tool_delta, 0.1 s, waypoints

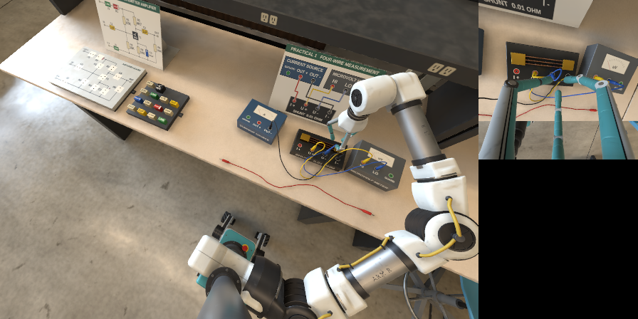R 395 684 342, 19 98 2, 70 -12 -71, 28, tips 0 -21 200, 18 10 200, -17 10 199. Base. Camera 848, 0 93 36, 100 1 0

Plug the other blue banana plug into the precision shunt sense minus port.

R495499516504492545499t500500500i500500500m500500500 B500500500
